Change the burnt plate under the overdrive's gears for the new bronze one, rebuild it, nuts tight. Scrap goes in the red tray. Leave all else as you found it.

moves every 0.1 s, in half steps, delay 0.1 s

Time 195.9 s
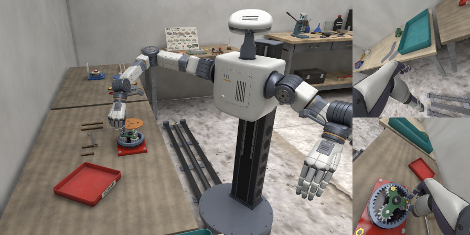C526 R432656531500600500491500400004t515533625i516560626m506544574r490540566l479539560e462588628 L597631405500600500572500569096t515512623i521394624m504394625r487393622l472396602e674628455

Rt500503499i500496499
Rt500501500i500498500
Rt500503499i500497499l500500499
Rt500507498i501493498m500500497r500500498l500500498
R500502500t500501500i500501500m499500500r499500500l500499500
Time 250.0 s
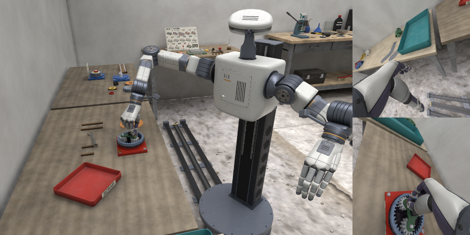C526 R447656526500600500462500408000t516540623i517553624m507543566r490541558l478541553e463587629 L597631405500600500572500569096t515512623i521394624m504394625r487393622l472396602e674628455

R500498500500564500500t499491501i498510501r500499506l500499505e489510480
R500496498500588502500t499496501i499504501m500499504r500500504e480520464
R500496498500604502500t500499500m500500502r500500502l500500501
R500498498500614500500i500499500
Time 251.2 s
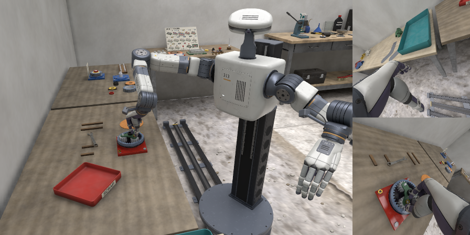C526 R447656527500600500440500580007t515531624i515563625m507544574r490540566l478539559e453583585 L597631405500600500572500569096t515512623i521394624m504394625r487393622l472396602e674628456

R500498500500624500500e508490455
R498498500500622500500
R498498500500622500500
R500500500500622500500
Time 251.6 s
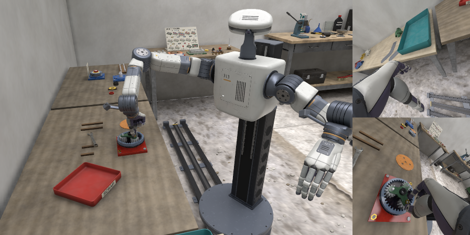C526 R447655526500600500519500598007t515531624i515563625m507544574r490540566l478539559e455580575 L597631404500600500572500569096t515512623i521394624m504394625r487393622l472396602e674628456

R500500500500622500500
R500500500498620500500e493510543
R500500502498620500500
R500500502500620500500e494516580
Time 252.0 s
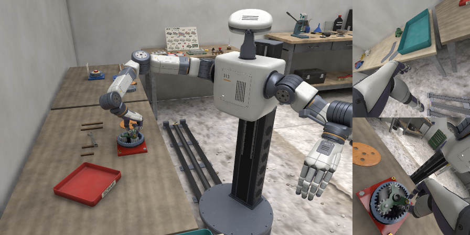C526 R447655526500600500585500552007t515531624i515563625m507544574r490540566l478539559e453584580 L597631404500600500572500569096t515512623i521394624m504394625r487393622l472396602e674628456

R500500502500620500500
R500500502500620500500
R500498502498620502500
R502498502498622502500
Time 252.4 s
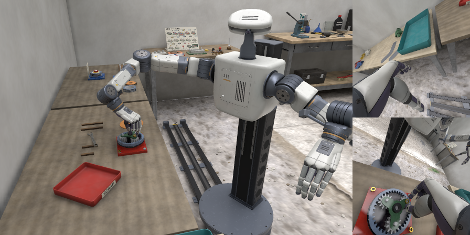C526 R447655526500600501596500472007t515531624i515563625m507544574r490540566l478539559e453586597 L597631405500600500572500569096t515512623i521394624m504394625r487393622l472396602e674628456

R502500502498618502500e528492608
R502502500498612502500
R502502500498602502500
R502504500498586502500e524504559
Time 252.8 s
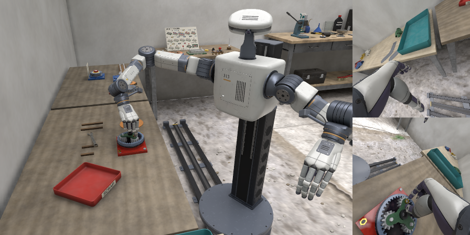C526 R447655527500600501547501412007t515531624i515563625m507544574r490540566l478539559e458585618 L597631405500600500572500569096t515512623i521394624m504394625r487393622l472396602e674628456

R502504500498568500500
R502502498498542500500
R500500498
R500500500500504500500
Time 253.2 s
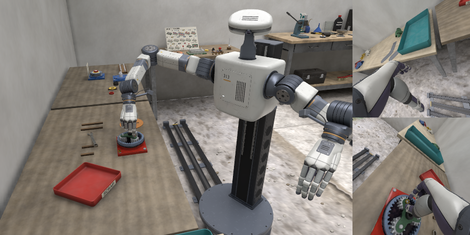C526 R447656526500600500509500400007t515531624i515563625m507544574r490540566l478539559e461586627 L597631405500600500572500569096t515512623i521394624m504394625r487393622l472396602e674628455

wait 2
R500500500
Rt500504500i501495500
hold
Rt500504500i501495500
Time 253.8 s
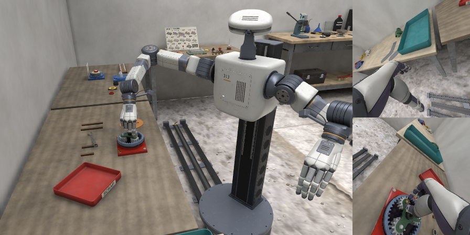C526 R447656527500600500508500400006t515532624i515562626m507544574r490540566l478539559e462586627 L597631405500600500572500569096t515512623i521394624m504394625r487393622l472396602e674628455

Rt500504500i500497500
Rt500502499i500496499
Rt500502500i500499500
Rt500502499i500496499r500500499
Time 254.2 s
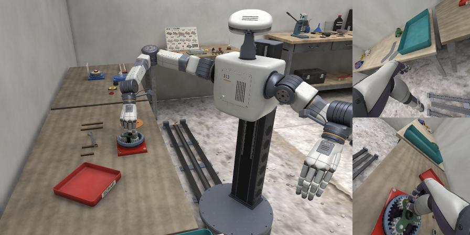C526 R447656527500600500508500400000t515537624i516555625m507544574r490540566l478539559e462586627 L597631405500600500572500569096t515512623i521394624m504394625r487393622l472396602e674628455

R500502500t500506499i501493498m500500497r500500497l501500498
R500504500t500499500i500499500m499500500r501500500l501500500
R500508500t500503499i500497499m500500499r500501500
R500510500502498500500t500498501i500504501m500500502r500500502
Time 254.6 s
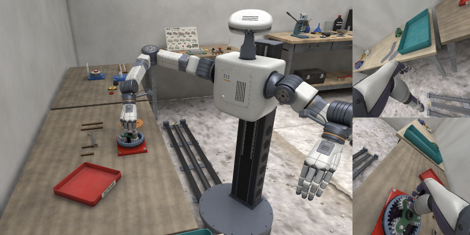C526 R447656526500600500508500400000t515539623i516553625m506544573r490540565l479539558e462586627 L597631404500600500572500569096t515512623i521394624m504394625r487393622l472396602e674628455

R500510500502480500500t500499501i499504501l500500501
R500512500502454500500i499505501
R500512500500424498500i499505502e480526462
R502512500500400498500i499506502
